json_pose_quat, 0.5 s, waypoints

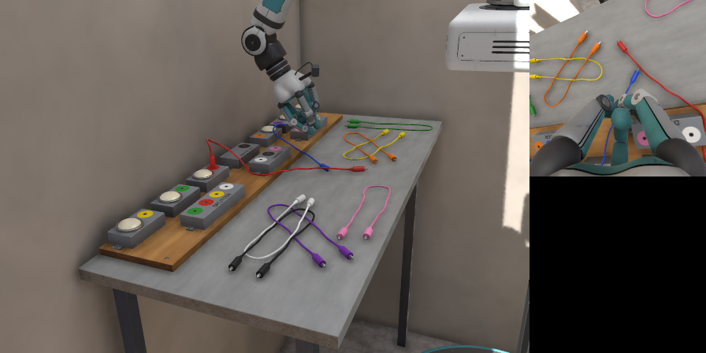R 495 -71 103, -52 -8 -85, 79 32 -52, 22, tips 0 21 113, -5 5 130, 8 11 147, 15 -16 87, -14 -5 147. Base. Camera 79 1074 473, 41 -83 -38, -91 -42 -5
{"arm": {"position": [0.495, -0.071, 0.103], "rotation": [0.199, -0.551, -0.788, 0.189], "gripper": 0.022, "thumb": [0.000, 0.021, 0.113], "index": [-0.005, 0.005, 0.130], "middle": [0.008, 0.011, 0.147], "ring": [0.015, -0.016, 0.087], "little": [-0.014, -0.005, 0.147]}, "base": [0.000, 0.000, 0.000]}

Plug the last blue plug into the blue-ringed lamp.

{"arm": {"position": [0.503, -0.076, 0.084], "rotation": [0.361, -0.662, -0.654, 0.063], "gripper": 0.025, "thumb": [0.000, 0.025, 0.108], "index": [-0.015, 0.004, 0.120], "ring": [0.012, -0.017, 0.093], "little": [-0.014, -0.004, 0.146]}}
